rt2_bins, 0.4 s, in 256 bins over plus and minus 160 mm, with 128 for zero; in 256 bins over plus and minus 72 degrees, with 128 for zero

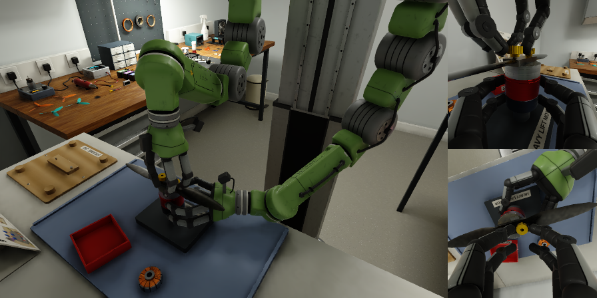R 486 -135 161, 8 -2 -100, 24 97 0, 22, tips 19 -19 146, 18 19 146, -18 19 146, -18 -19 146. L 466 -147 86, 51 -86 0, -86 -51 0, 49, tips 18 32 146, 18 -33 146, -18 -34 146, -18 33 146. Base. Camera 784 212 549, -69 -46 -56, -56 83 0

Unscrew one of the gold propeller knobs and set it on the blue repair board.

0 128 128 127 128 128 130 220 129 131 128 128 125 128 128 126 128 128 130 128 128 128 128 128 128 128 185 128 128 128 128 128 128 128 128 128 128 128 128 128 128 128
